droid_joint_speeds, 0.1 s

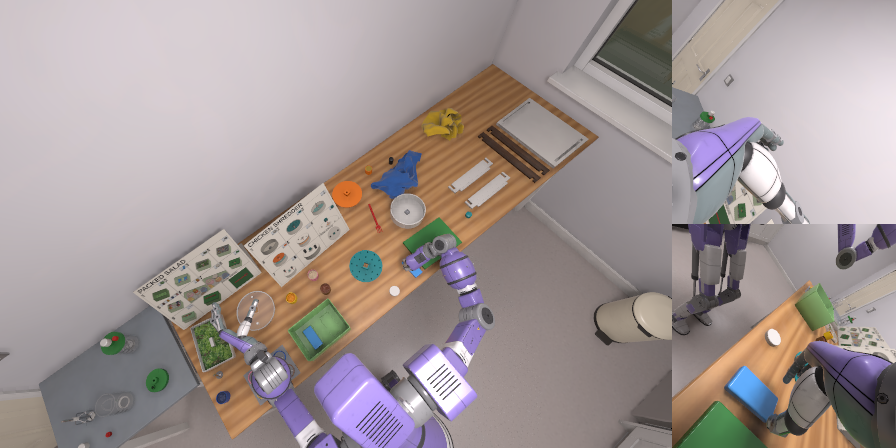R joints 22 56 15 81 91 -91 -109, 403 -466 61, 34 -6 -94, 1 100 -7, 32, tips 15 14 124, 15 79 125, 6 43 74, -10 40 66. L joints 80 9 -11 126 -2 -100 98, 554 150 536, 84 -53 -12, -53 -84 -3, 96, tips 15 12 123, 21 -106 124, 4 -106 125, -13 -107 122. Torso joints 480. Base. Camera 202 -55 1471, 36 -17 -92, -61 -79 -9

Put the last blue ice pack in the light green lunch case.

[0.06, -0.09, -0.12, -0.18, -0.08, 0.08, -0.17, 0.67, 0.000, 0.000, 0.000, 0.000, 0.000, 0.000, 0.000, 0.000, 0.000, 0.000, 0.000, 0.000, 0.00, 0.00, 0.00, 0.00, 0.00, 0.00, 0.00, 0.00, 0.000, 0.000, 0.000, 0.000, 0.000, 0.000, 0.000, 0.000, 0.000, 0.000, 0.000, 0.000, 0.000, 0.000, 0.000, 0.00]
